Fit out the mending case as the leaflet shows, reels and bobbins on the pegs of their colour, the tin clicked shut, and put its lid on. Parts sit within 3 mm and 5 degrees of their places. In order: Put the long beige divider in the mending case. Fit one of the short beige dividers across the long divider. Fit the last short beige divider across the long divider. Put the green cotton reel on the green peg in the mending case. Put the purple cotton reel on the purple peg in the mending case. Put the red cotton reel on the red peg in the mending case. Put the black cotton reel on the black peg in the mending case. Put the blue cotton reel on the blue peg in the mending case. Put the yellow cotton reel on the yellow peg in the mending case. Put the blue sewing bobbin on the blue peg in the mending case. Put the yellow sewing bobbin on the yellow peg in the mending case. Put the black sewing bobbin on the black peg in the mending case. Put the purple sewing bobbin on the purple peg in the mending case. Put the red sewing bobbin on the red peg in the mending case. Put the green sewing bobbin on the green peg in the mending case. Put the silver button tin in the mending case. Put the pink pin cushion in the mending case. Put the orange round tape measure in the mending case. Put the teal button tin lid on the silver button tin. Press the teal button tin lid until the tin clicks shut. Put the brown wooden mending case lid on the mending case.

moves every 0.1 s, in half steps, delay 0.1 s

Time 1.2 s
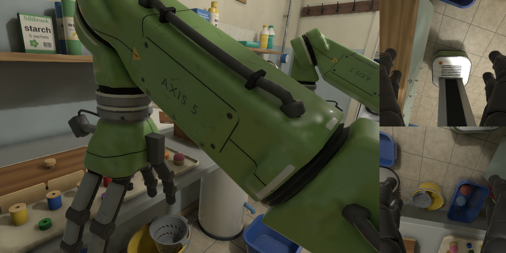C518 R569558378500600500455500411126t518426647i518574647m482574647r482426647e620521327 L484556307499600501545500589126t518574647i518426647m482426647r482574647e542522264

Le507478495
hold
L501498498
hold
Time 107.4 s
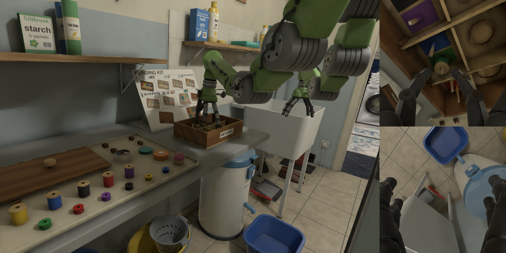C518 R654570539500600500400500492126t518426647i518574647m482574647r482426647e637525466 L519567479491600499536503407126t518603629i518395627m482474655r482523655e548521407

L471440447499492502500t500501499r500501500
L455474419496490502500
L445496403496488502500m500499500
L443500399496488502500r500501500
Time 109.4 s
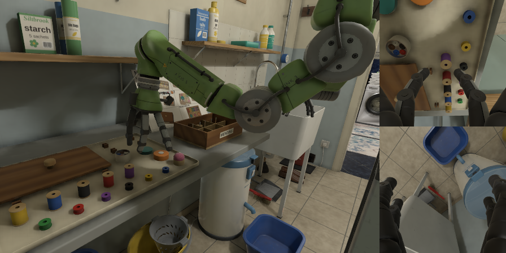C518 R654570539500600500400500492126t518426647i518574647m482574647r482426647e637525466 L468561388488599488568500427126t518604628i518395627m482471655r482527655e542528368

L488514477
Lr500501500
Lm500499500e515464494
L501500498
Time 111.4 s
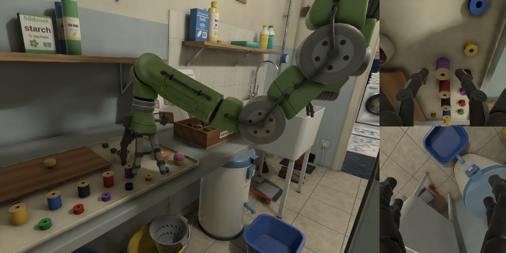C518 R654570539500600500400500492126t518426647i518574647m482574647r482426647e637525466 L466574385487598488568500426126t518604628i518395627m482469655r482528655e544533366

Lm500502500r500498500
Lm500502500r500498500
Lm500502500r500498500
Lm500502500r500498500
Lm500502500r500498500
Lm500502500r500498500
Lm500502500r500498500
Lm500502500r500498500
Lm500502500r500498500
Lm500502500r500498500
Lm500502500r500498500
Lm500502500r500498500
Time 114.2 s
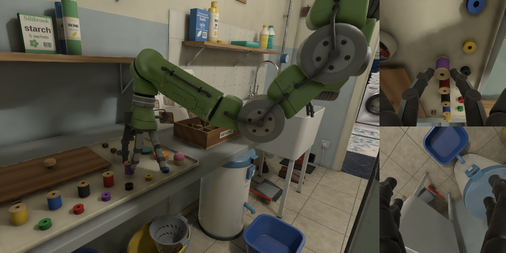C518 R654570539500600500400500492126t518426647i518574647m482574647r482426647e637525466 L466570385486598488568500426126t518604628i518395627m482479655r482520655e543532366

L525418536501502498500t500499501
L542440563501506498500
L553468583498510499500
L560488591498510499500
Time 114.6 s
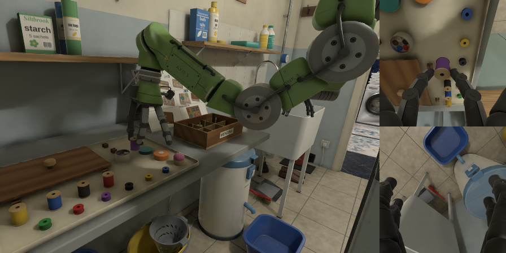C518 R654569539500600500400500492126t518426647i518574647m482574647r482426647e637525466 L471554392486598489566501425126t518603629i518395627m482479655r482520655e542526368

L562498595500510500500
L562500595501510498500
L560500594501510498500
L561500592501510498500
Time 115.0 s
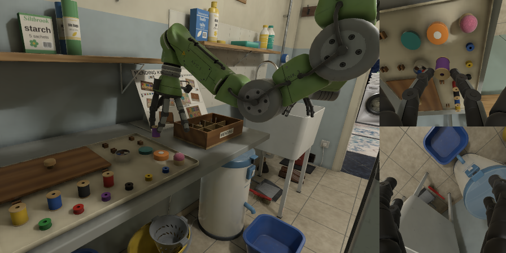C518 R654570539500600500400500492126t518426647i518574647m482574647r482426647e637525466 L483553412485598489561500421126t518603629i518395627m482479655r482520655e546523373

L560498594503510500500
L562498595503510500500
L562500595501510498500
L562500595501510498500
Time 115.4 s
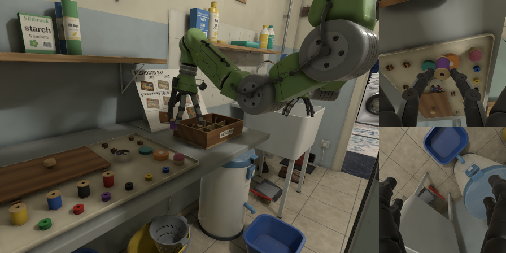C518 R654570539500600500400500492126t518426647i518574647m482574647r482426647e637525466 L495553432484598490555500417126t518603629i518395627m482479655r482520655e547521381

L560500594501510498500
L561498592503510500500
L561498592503510500500
L562498595503510500500
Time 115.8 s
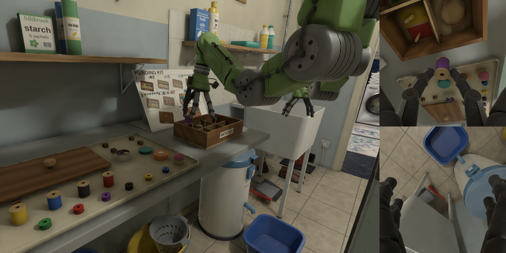C518 R654570539500600500400500492126t518426647i518574647m482574647r482426647e637525466 L507553452484598490549500413126t518603629i518395627m482479655r482520655e547519392

L562498595503510500500
L560496594503512500500
L560498594503512500500
L560498594503510500500
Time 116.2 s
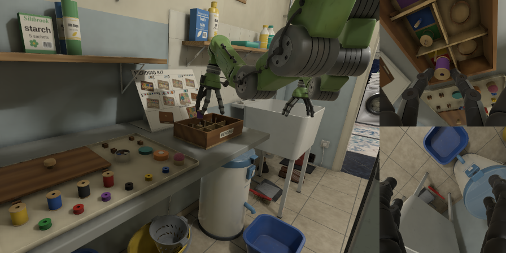C518 R654570539500600500400500492126t518426647i518574647m482574647r482426647e637525466 L520553472483598492543500410126t518603629i518395627m482479655r482520655e550516407

L560498591503510500500
L555502581503510500500
L537518556
L517530527
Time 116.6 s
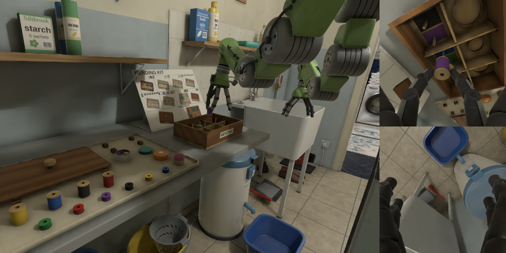C518 R654570539500600500400500492126t518426647i518574647m482574647r482426647e637525466 L532554491482598492536499407126t518603629i518395627m482479655r482520655e554509421

L503524505
L500508497
hold
L500498497501502498500
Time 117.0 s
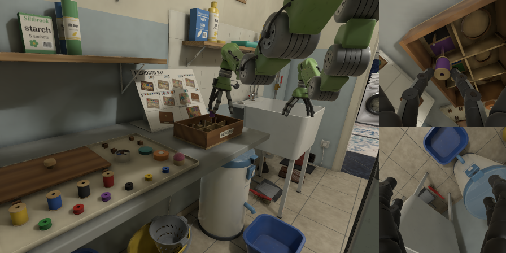C518 R654570539500600500400500492126t518426647i518574647m482574647r482426647e637525466 L534558495482598493536500407126t518603629i518395627m482479655r482520655e555509423

L500498497
hold
hold
L498502496504500501500
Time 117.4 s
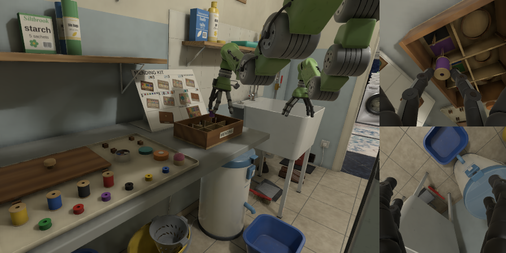C518 R654570539500600500400500492126t518426647i518574647m482574647r482426647e637525466 L534558495483598494535500406126t518603629i518395627m482479655r482520655e555509423

L499506494507500501500
L499506494
L498502496503500500500
L500504497
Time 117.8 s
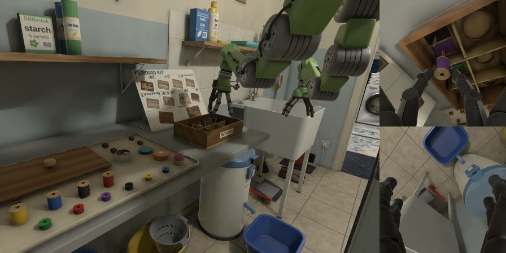C518 R654570539500600500400500492126t518426647i518574647m482574647r482426647e637525466 L534559495482598497535503406126t518603629i518395627m482479655r482520655e555511421

L500512497
L500518497
L501526496
L501536496
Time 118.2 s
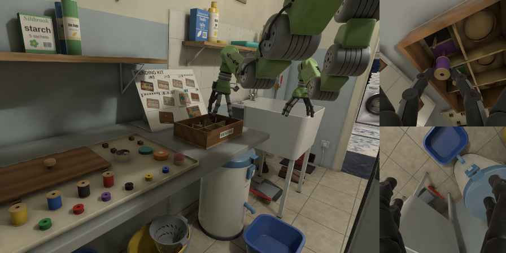C518 R654570539500600500400500492126t518426647i518574647m482574647r482426647e637525466 L534562495483598497535503406126t518603629i518395627m482479655r482520655e555512421

L501544496
L500540497
L500532497
L500516497
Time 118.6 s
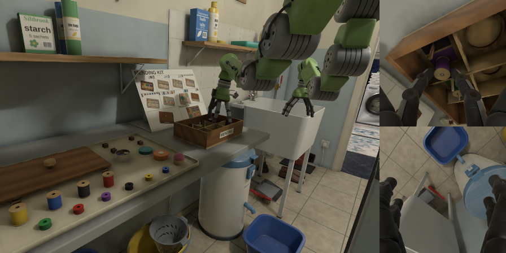C518 R654570539500600500400500492126t518426647i518574647m482574647r482426647e637525466 L534570495483598497535503406126t518603629i518395627m482479655r482520655e555513420

hold
hold
Lt500501499m500497500r500502500
Lm500498500
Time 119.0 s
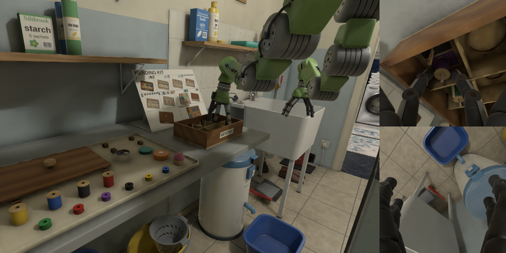C518 R654570539500600500400500492126t518426647i518574647m482574647r482426647e637525466 L534573495483598497535503406126t518603629i518395627m482479655r482520655e555513420

Lm500499500r500501500
Lm500499500r500501500
Lr500501500
hold
Lm500499500r500501500
Lr500501500
Lm500499500
Lm500499500r500501500
hold
Lm500499500r500501500
L500496497t500499501
L500480497
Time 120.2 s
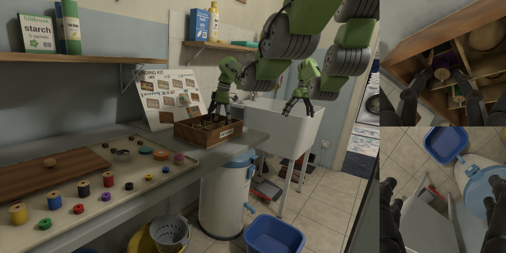C518 R654570539500600500400500492126t518426647i518574647m482574647r482426647e637525466 L534572495483598497535503406126t518604628i518395627m482475655r482523655e555513420

L499458494m500499500r500501500
L495432488
L486420473t500501499
L468440445498498499500m500499500r500501500
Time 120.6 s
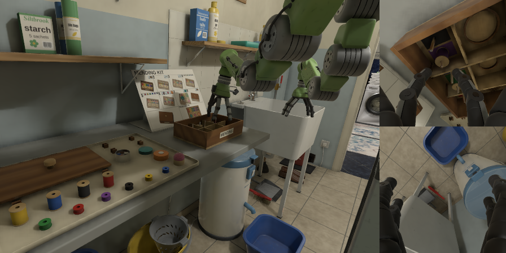C518 R654570539500600500400500492126t518426647i518574647m482574647r482426647e637525466 L533563494483598498535504406126t518603629i518395627m482474655r482524655e555513420

L449474417
L438496402497498497500
L436500401m500499500r500501500
L436502401497498497500
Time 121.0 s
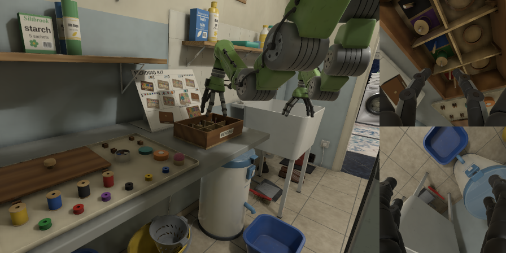C518 R654570539500600500400500492126t518426647i518574647m482574647r482426647e637525466 L523557478484599498536504407126t518604628i518395627m482474655r482525655e551519410

L439502401
L439502401498498499500m500499500r500501500
L439502401498498499500
L438502399497498497500
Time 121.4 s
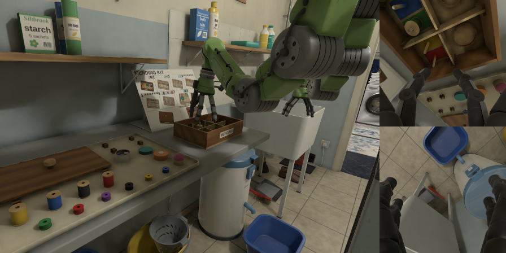C518 R654570539500600500400500492126t518426647i518574647m482574647r482426647e637525466 L511557458485599498536504407126t518604628i518395627m482473655r482526655e548525396

L436502401m500499500r500501500
L436502401
L436502401498500499500
L438502399m500499500r500501500
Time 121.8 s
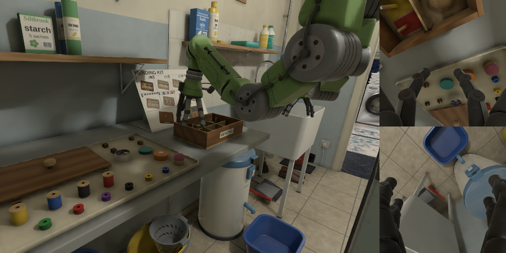C518 R654570539500600500400500492126t518426647i518574647m482574647r482426647e637525466 L498557438487599497537503407126t518604628i518395627m482472655r482527655e547527383

L438502399497498497500
L438502399
L436500401498498499500m500499500r500501500
L436500401498498499500
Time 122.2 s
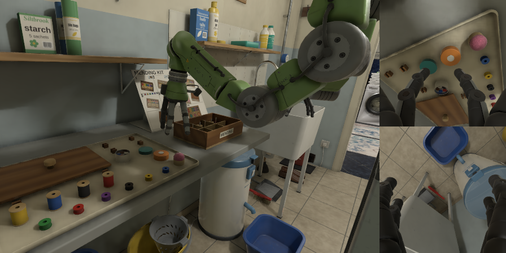C518 R654570539500600500400500492126t518426647i518574647m482574647r482426647e637525466 L486558418488599497538502407126t518604628i518395627m482471655r482528656e546527375

L439502401498498499500
L439502401498500499500r500501500
L439502401498500499500m500499500
L438500402498498499500
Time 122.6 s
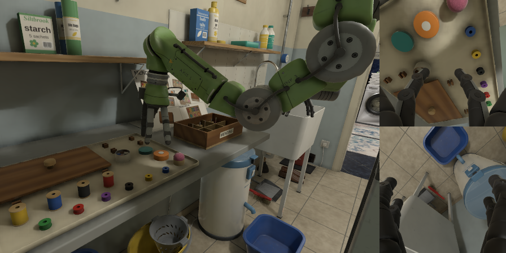C518 R654570539500600500400500492126t518426647i518574647m482574647r482426647e637525466 L473558399490599497538501408126t518604628i518395627m482470655r482528656e543527369

L440502404498498499500r500501500
L440510406
L446520411498500499500m500499500
L459524433r500501500
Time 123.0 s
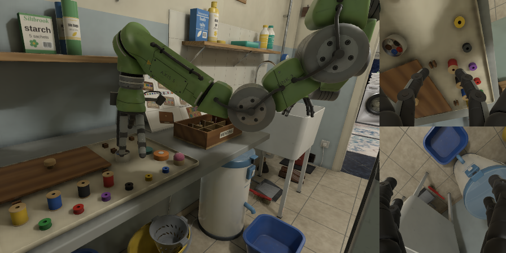C518 R654570539500600500400500492126t518426647i518574647m482574647r482426647e637525466 L461559379491600497539500408126t518604628i518395627m482470655r482529656e536527365

L473522454
L488516477
Lm500499500
Lr500501500
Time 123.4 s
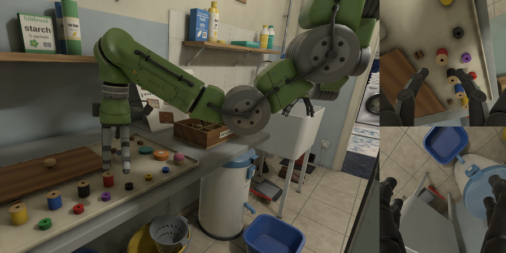C518 R654569539500600500400500492126t518426647i518574647m482574647r482426647e637525466 L456564371492600497539500408126t518604628i518395627m482469655r482530656e532527363

hold
hold
Lm500499500
Lr500501500
L501500498
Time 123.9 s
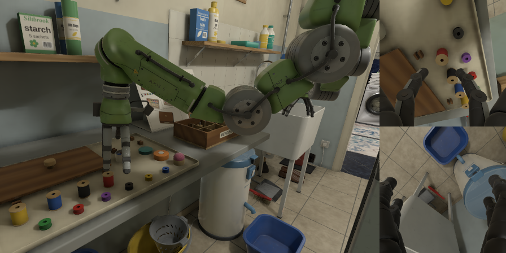C518 R654570539500600500400500492126t518426647i518574647m482574647r482426647e637525466 L456563371492600496539500408126t518604628i518395627m482468655r482531656e533528363

hold
Lm500499500
L501500498r500501500
hold
L501506498m500499500
L501516498r500501500
L503528500
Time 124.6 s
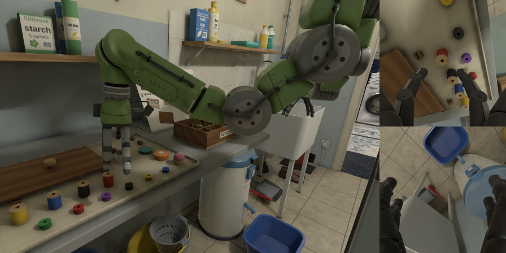C518 R654570539500600500400500492126t518426647i518574647m482574647r482426647e637525466 L456564371492600496539500408126t518604628i518395627m482467655r482532656e533528363

L503538500m500499500
L503538500r500501500
L501530498
L501518498m500499500
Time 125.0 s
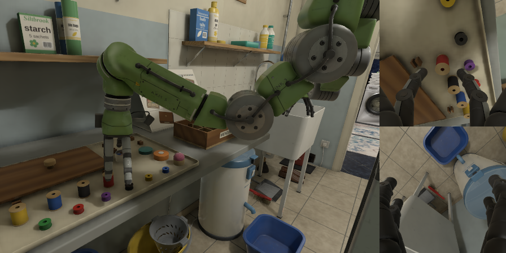C518 R654570539500600500400500492126t518426647i518574647m482574647r482426647e637525466 L456571372492600496539499408126t518604628i518395627m482467655r482532656e535530363

Lr500501500
hold
Lm500499500
Lr500501500
hold
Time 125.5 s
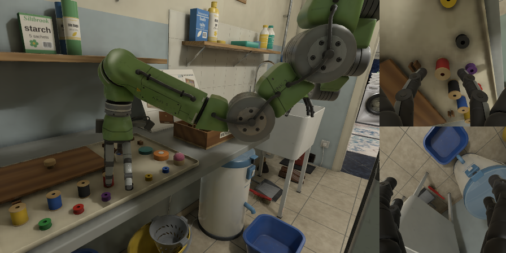C518 R654570539500600500400500492126t518426647i518574647m482574647r482426647e637525466 L456574372492600496539500408126t518604628i518395627m482467655r482532656e535531363

Lm500503500r500497500
Lr500497500
hold
Lm500503500r500497500
Lm500503500r500497500
hold
Lm500503500r500497500
Lm500503500r500497500
hold
Lm500503500r500497500
Lm500503500r500497500
hold
